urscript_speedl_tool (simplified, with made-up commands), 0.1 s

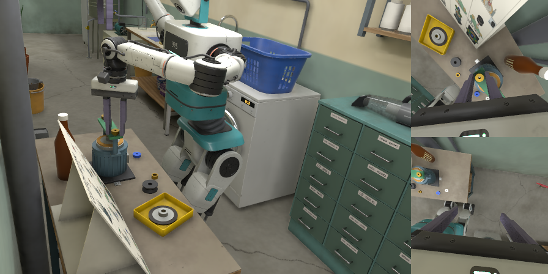R -390 227 1462, 0 100 0, -48 0 88, 128. L -234 476 984, 0 100 0, -100 0 -1, 33. Base. Camera 1432, 5 43 90, 99 -11 0

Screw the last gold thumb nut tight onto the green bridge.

right: speedl(in_tool([0.000, 0.000, 0.000, 0.00, 0.00, 0.00]), a=5)
right: rq_move(0)
left: speedl(in_tool([0.000, 0.000, 0.000, 0.00, 0.00, -1.33]), a=5)
left: rq_move(255)
set_base([0.000, 0.000, 0.00])
